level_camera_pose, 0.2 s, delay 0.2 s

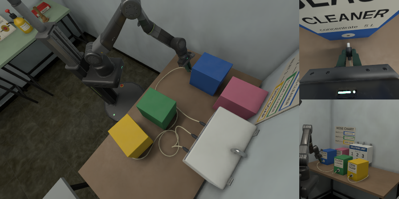R 151 891 638, 35 89 -28, -63 0 -78, 17. Base. Camera 946, -15 90 41, 99 17 0
R538723410535589472437500422017 B500500500

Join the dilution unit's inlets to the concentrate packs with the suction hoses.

R539722408535589472437500422000
